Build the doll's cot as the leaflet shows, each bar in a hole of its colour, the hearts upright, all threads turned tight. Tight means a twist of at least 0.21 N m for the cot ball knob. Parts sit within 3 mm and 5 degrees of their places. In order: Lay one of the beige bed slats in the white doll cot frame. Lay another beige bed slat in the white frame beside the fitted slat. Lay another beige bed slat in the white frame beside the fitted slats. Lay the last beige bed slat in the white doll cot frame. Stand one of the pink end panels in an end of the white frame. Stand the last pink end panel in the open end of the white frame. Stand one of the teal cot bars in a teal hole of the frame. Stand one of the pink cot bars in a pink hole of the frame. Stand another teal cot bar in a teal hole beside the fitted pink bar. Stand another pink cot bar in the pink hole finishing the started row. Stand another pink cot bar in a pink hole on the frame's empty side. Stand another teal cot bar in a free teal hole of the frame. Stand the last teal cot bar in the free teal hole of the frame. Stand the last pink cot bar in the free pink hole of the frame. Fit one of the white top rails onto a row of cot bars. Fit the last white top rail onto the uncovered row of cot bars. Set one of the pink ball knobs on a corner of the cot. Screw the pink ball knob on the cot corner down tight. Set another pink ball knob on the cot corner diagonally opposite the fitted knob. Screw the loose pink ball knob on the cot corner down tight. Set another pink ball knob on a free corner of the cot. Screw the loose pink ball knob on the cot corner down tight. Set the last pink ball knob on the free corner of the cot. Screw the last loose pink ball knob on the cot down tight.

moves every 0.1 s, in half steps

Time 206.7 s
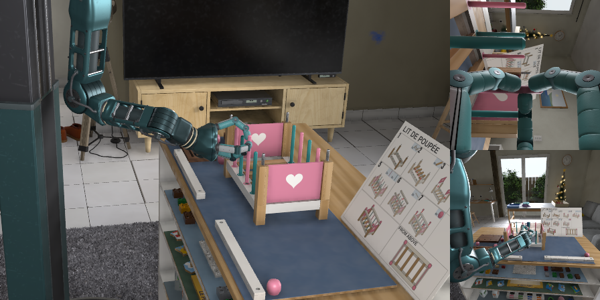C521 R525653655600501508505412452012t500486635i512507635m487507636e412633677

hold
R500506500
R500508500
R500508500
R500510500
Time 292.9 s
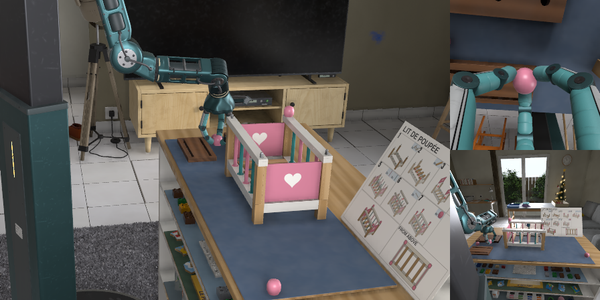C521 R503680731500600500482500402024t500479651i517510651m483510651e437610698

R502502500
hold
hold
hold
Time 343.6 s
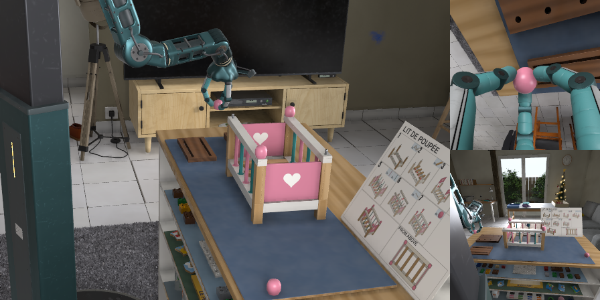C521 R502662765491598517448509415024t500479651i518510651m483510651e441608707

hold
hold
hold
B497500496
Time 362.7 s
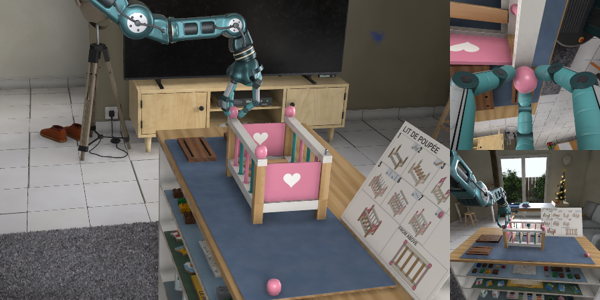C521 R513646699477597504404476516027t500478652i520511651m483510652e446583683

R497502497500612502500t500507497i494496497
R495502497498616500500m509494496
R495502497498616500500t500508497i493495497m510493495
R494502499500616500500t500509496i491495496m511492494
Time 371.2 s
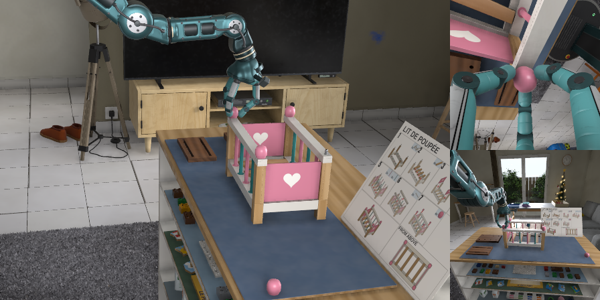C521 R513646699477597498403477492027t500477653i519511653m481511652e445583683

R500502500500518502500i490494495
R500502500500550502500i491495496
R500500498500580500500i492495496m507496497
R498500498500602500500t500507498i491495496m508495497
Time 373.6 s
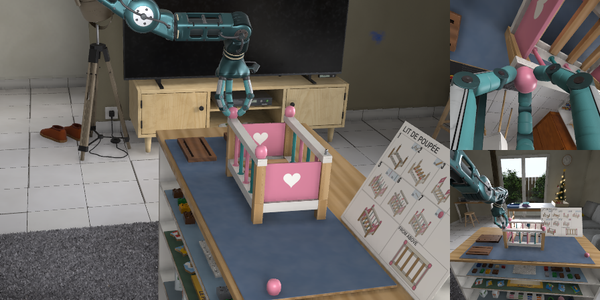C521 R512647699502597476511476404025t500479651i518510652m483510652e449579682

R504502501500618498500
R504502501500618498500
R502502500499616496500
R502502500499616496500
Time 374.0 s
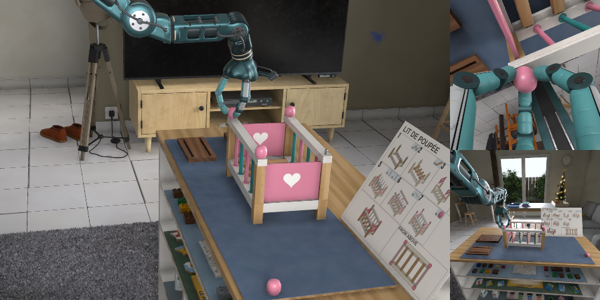C521 R513647699484597481441475423025t500479652i518510652m483510652e447582682

R502502500500590498500
R502502500500546498500
hold
R500500502
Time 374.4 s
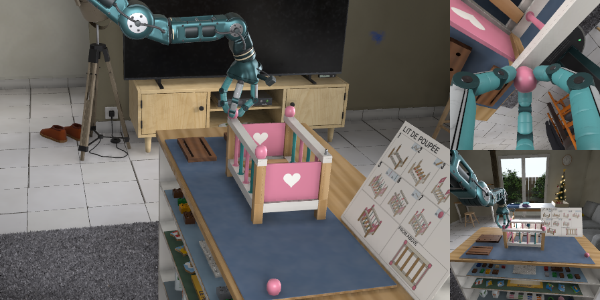C521 R513647699477597492410476463025t500479652i518510652m483510651e446583682

hold
hold
R500500502498494498500t500505498i493496497m505497498
R500500502498484498500t500499500i499500500m501500500
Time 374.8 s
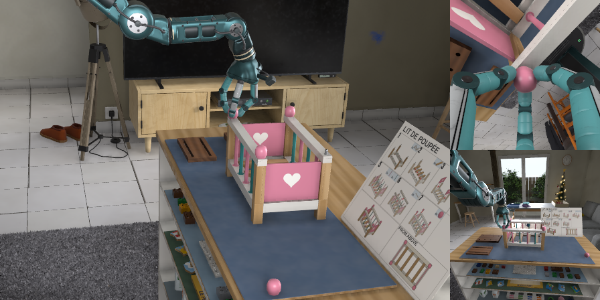C521 R513647699478597491411476462025t500479652i518510652m483510652e446583682

R498500502500446500500i501500500m499500500
R497502505500408500500t500499500i501501500m499501500
R498502502500390498500t500499500i501501500m498501500
R500502502500386498500t500498500i501501499m497502500
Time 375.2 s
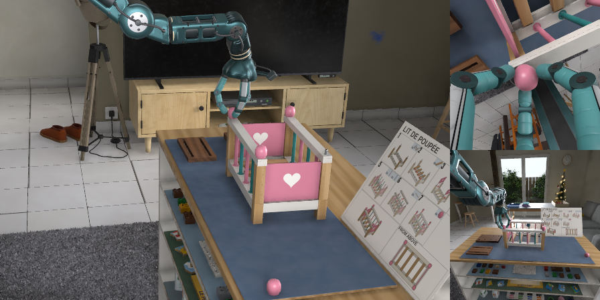C521 R512646700487597480446476419030t500476652i522512653m482511652e446582682

R500502502500386500500
R500502500500388500500t500500499
R498502498502388500500
R498502498500388502500
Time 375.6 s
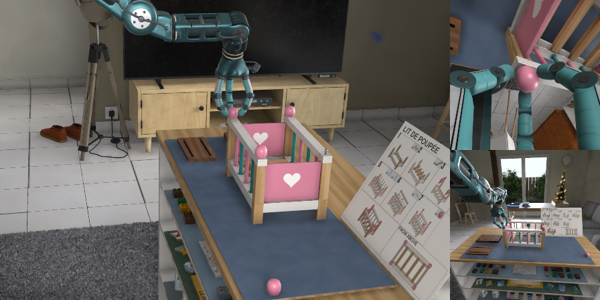C521 R512647700507597477525476406033t500475651i522513652m479512652e448580682

R500500498500388500500
R500502498500388500500t500499501m499501500
R500502498500388500500i501500500
R502502498500388500500t500498501m498501500
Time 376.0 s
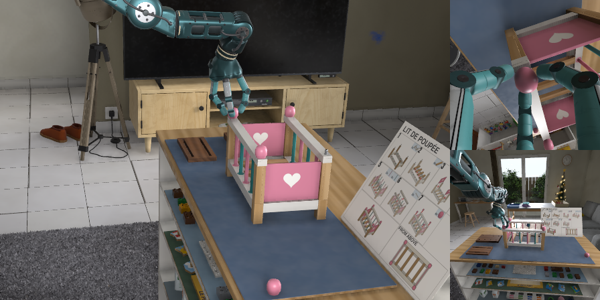C521 R512646700522597489587476456034t500475652i522513652m479512652e451576683

R502502498500386500500
R502502498498388500500
R502502500498388500500
R502502500500386502500
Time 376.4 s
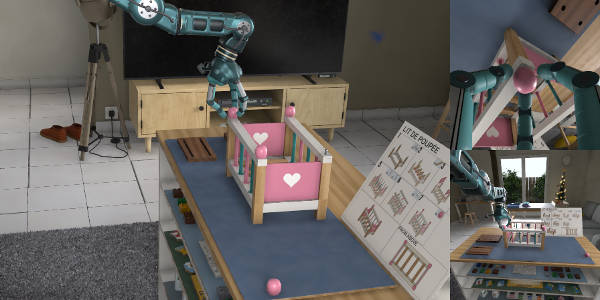C521 R512646699523597509590475536036t500474652i523513652m477513652e452574684

R502502500500388500500
R504502499500388500500
R502504500498388500500
R504502501498386500500
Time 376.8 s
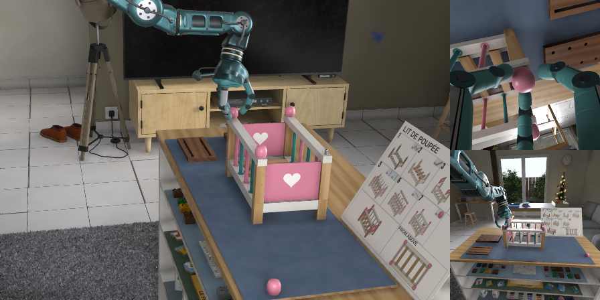C521 R512646699508597523532476591036t500474652i523513652m477513652e451575685

R502502502500388500500
R502502502500388500500
R502504502500388500500
R505502503500388498500m499500501
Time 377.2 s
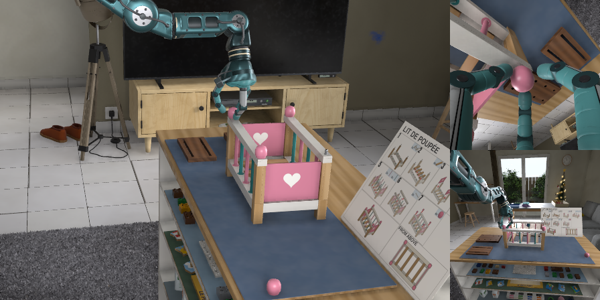C521 R512646699488597521453476585036t500473652i523513652m477513652e448579685

R503504503500388498500
R501502504500388500500
R500502502500388500500
R502502502502394500500
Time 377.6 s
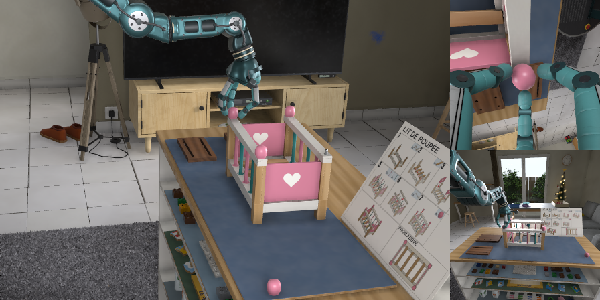C521 R512646700476597505405476521037t500473652i523513652m476514653e446582684

R502504500500434500500
hold
hold
R500502500502500500500
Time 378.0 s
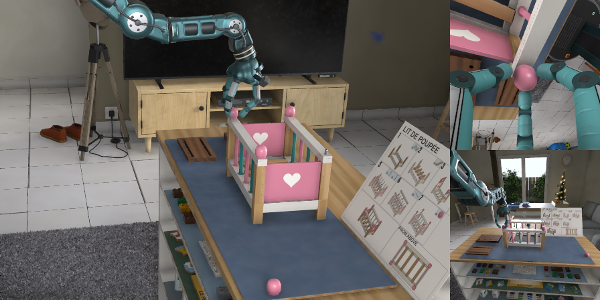C521 R513646700476597498403476493037t500473652i523513652m476514653e446583683

hold
R500502498500500500500
Rt500503500i498499500m503498500
Rt500505500i496498500m505497500
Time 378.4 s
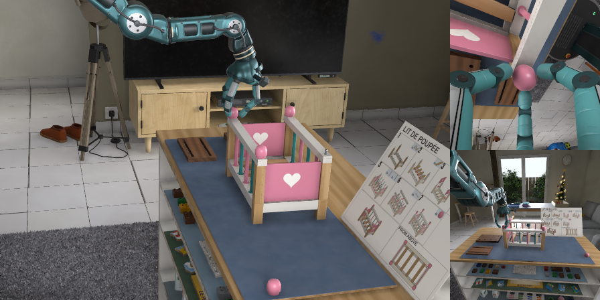C521 R513646700476597498403476492036t500474652i523513652m477513653e445583683

Rt500505500
Rt500501500i496498500m505497500
Rt500502499i498499499m502499499
Rt500506497i493496497m507496496
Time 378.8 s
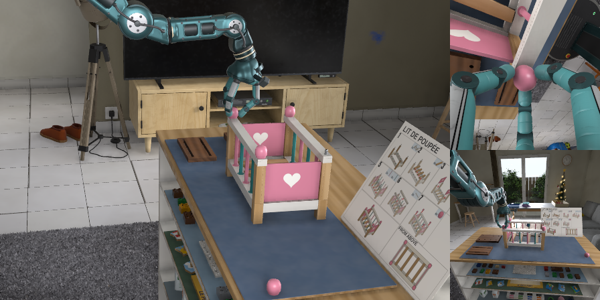C521 R513646699476597498403476492028t500476653i520511653m482510653e445583683

Rt500511496i489494495m511494494
Rt500512496i487493494m512493494
R500502500500506500500t500508497i492495496m507496497
R500502500500534500500t500507497
R500502498500566500500
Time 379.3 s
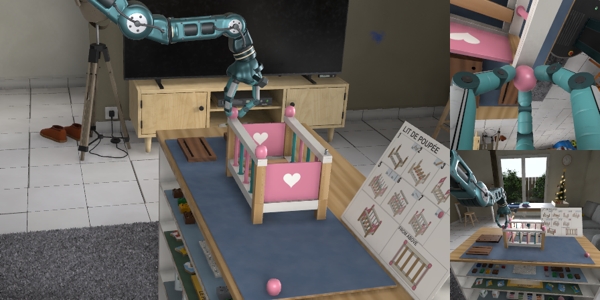C521 R513646699476597501403476503025t500478652i519511652m483510652e445583683

R499502496500592502500t500508497
R497502497500608502500t500509496i490494495m509495495
R495502497498614500500t500510496i489493495m510494495
R496502499498616500500t500511495i489493494m511493494
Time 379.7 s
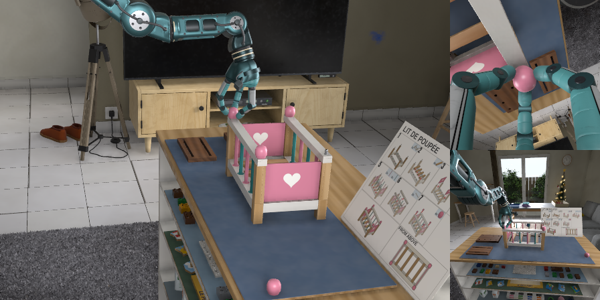C521 R513646699483597517431476569025t500478652i518510651m483510652e447581684

R496502499500618502500t500511496
R494502499500616502500
R494502501500616502500
R495502503500616502500
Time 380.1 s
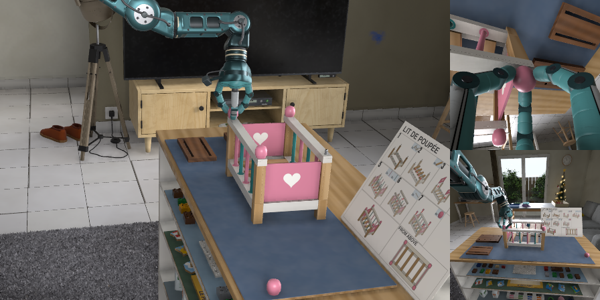C521 R513646699503597524509476597025t500478652i518510651m483510652e450577685

R495502503500616502500
R495502505500616502500
R495502505500616502500
R495502505502614500500
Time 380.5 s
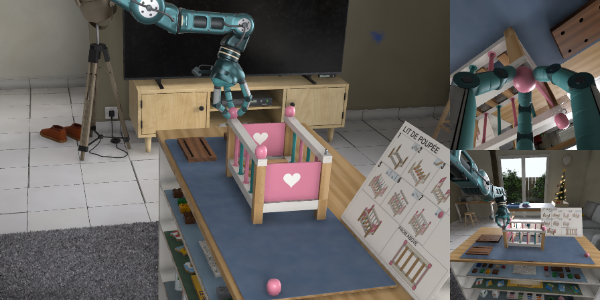C521 R513646699518597515574476563025t500478652i518510651m483510652e453573685

R497502507502616500500
R497502507502616500500
R499502506502616500500
R500502508502616500500
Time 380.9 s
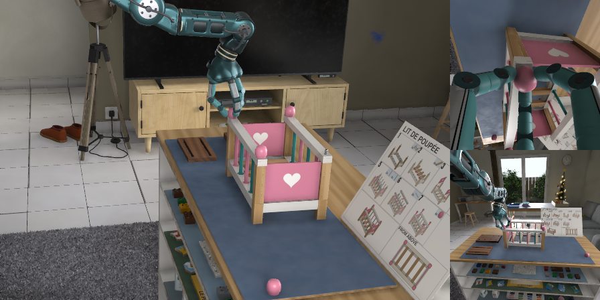C521 R512646699523597493594476475025t500479652i518511651m483510652e452574684

R502502508504618499500
R504502507503618497500
R503502505502616498500
R505502505502616498500
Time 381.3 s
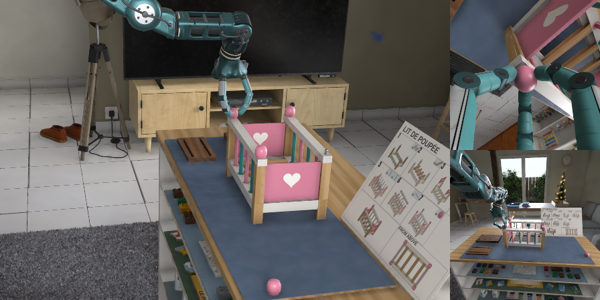C521 R512646699512597479550475417025t500479652i519511651m483510652e450577682

R505502503502618498500
R505502503502618498500
R504502501502618498500
R504502499499616496500t500509496i487493494
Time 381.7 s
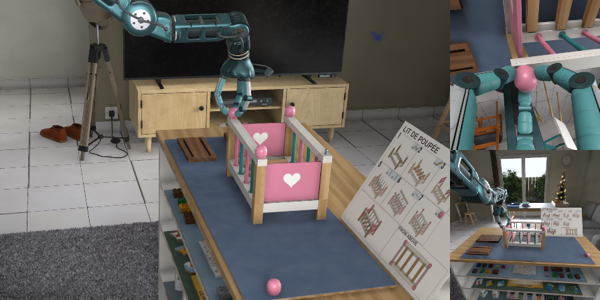C521 R512646700491597477469475408025t500479652i519511651m483510651e447581682

R504502499499616496500
R504502499500610498500
R502502500500568498500
R500502500500524498500
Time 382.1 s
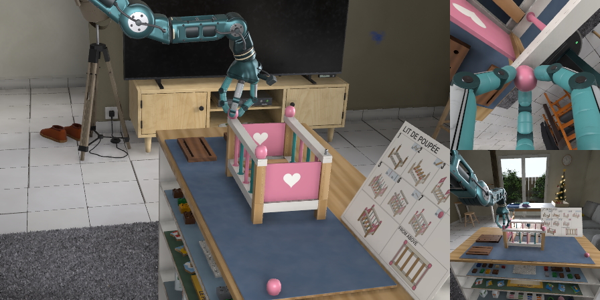C521 R513647700477597491411475461025t500479652i519511651m484509651e446582682

hold
hold
R500502500501496494500t500507497i490495496m508496497
R498502500506486490500t500502499i497498499m503498499
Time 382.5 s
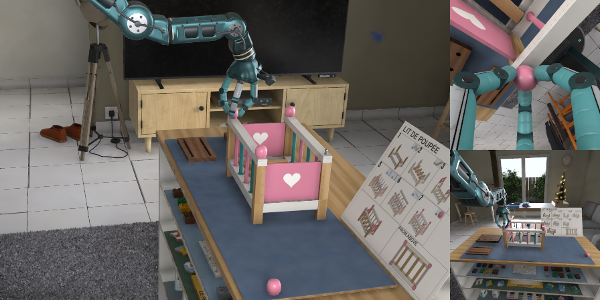C521 R513647700479597492410477462025t500479652i519511651m483510651e445584682

R498502500512456491500t500499500i501500500m499500500
R498504500517424492500t500499500m499501500
R500506500517410492500t500499500i501501500m498501500
R500504500517408492500t500498500i501501500m497501500
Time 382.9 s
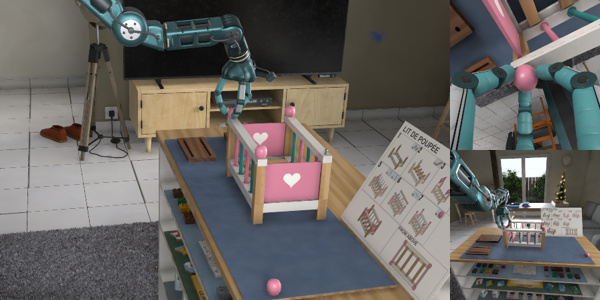C521 R512647700488599494437488423029t500477652i521512652m482510652e443586678

R502504500515410493500t500498500
R502504500512410491500i501500499
R500504500510408490500
R500502500508414490500
